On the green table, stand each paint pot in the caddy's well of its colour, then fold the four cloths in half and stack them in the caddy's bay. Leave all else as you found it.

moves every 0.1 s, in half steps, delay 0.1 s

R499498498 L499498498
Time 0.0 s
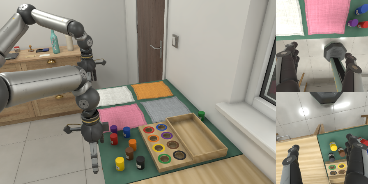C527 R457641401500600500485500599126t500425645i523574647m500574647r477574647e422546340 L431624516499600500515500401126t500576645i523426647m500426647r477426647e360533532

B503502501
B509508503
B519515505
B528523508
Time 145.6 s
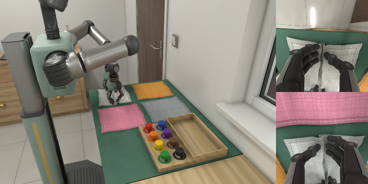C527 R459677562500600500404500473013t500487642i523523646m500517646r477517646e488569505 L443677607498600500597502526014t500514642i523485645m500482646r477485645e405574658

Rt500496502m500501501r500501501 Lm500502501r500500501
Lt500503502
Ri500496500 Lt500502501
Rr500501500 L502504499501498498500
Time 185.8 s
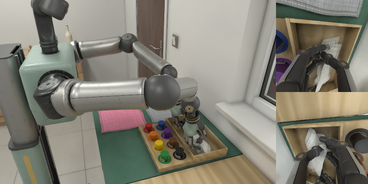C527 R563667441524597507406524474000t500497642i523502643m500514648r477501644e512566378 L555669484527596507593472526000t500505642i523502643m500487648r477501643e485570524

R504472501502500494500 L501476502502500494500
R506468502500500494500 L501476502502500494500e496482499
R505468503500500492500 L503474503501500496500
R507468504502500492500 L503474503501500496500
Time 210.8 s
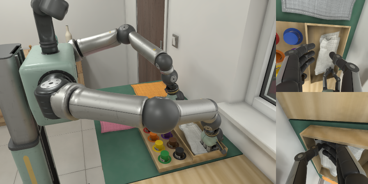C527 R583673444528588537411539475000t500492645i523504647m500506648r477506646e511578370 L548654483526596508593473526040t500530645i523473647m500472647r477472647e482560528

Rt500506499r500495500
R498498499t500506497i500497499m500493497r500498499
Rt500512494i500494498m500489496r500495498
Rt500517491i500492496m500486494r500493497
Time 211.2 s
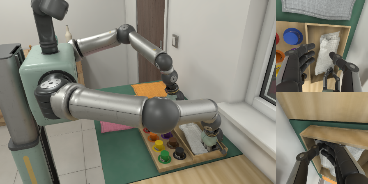C527 R583673443528588537411539475000t500493646i523500647m500507649r477501646e511578370 L548654482526596508593473526040t500530645i523473647m500472647r477472647e482560528

R498496499t500500499i500504500m500497498r500503501
R498494499i500507501m500498497
R498490501t500498500m500497498
R496484501t500500499m500497498
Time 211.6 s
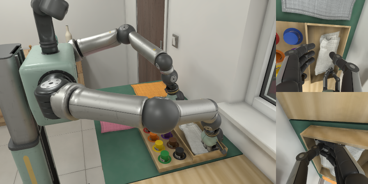C527 R583672443528588537411539475000t500494645i523500645m500508649r477501646e511578370 L548654482526596508593473526040t500530645i523473647m500472647r477472647e482560528

R493480502t500502499i500501501r500501500
R490478506496500501500i500499500m500496499r500500499
R487476511491502504500t500502499i500500499m500497499
R483472518486504507500t500496499i500506500m500503499r500506500
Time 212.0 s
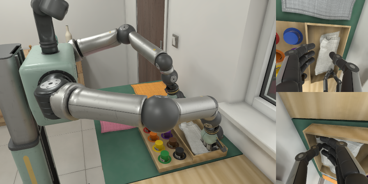C527 R582669443528589536411538475000t500493645i523503647m500508648r477503646e510576370 L548654482526596508593473525040t500530645i523473647m500472647r477472647e482560528

R478470521479504509500t500487500i500515501m500511499r500515501
R476468520477504510500t500483500i500517501m500514499r500517501e516458571
R474468520476506512500i500515500m500513499r500515500e513460574
R474466520476506512500m500508500e511468575
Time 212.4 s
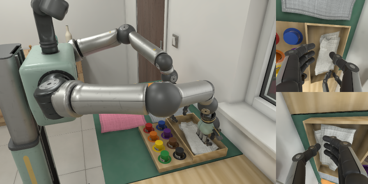C527 R578662447522595521408527473018t500482645i523516647m500517647r477517647e514567383 L548654483526596508593473526040t500530645i523473647m500472647r477472647e482560528

R474470520477506510500e509478575
R481476516481504507500
R487484511488502507500
R490492506
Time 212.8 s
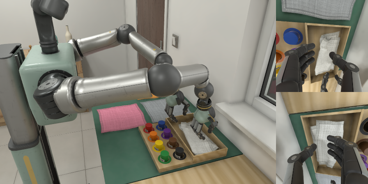C527 R574657450516598507405517473029t500476645i523523647m500523647r477523646e515563393 L548654483526596508593473526040t500530645i523473647m500472647r477472647e482560527

R495496503
hold
hold
hold
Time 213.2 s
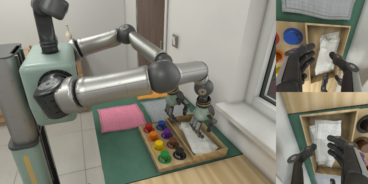C527 R573656451514599504405515473029t500476645i523523647m500523647r477523646e515562395 L548654482526596508593473525040t500530645i523473647m500472647r477472647e482560527

R499502496503500497500
R503508490508498494500t500502500i500498500m500498500r500499500
R505514483515496492500t500505500i500495500m500494500r500496500
R506518479519496491500
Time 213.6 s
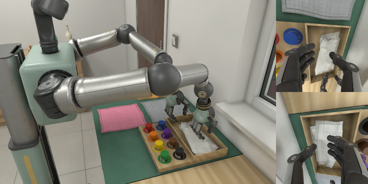C527 R574658450517598509406519473028t500476645i523522647m500522647r477523646e514563392 L548654483526596508593473526040t500530645i523473647m500472647r477472647e482560527

R508520477521496491500t500505500i500495500m500494500r500496500
R508520477522496489500t500505500i500495500m500496500r500496500
R508520479522496489500r500496500
R507520481522494489500t500501500i500499500r500500501
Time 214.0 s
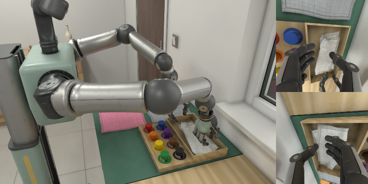C527 R576663445524594524408530474016t500482645i523516647m500516647r477518646e512568377 L548654482526596508593473526040t500530645i523473647m500472647r477472647e482560527

R507518481517496490500t500505498i500498499m500497499r500498499
R504520485514496493500t500501500i500499500m500499500r500499500
R502516492509498496500t500501500
R499516498t500503499i500498500m500498499r500498500
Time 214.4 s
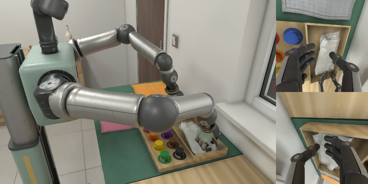C527 R578667441528589536411538475011t500485644i523515646m500514647r477516646e509574366 L548654482526596508593473526040t500530645i523473647m500472647r477472647e482560528

R498514501501500498500t500499500i500500501m500501500
R498514501i500501500m500501500
R498510499t500498501i500501500
R498506499
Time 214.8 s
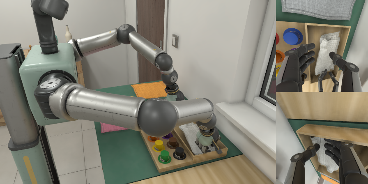C527 R578671441529588537411539476012t500484644i523514647m500514646r477515646e508577365 L548654483526596508593473526040t500530645i523473647m500472647r477472647e482560528

R498506499
R498506499
R500504500
hold
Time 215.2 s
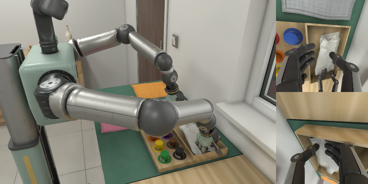C527 R578672442529588537411539476013t500483645i523514646m500514646r477515646e509577366 L548654483526596508593473526040t500530645i523473647m500472647r477472647e482560528

R502502501
R505500503
R507500504
R507500506i500499500
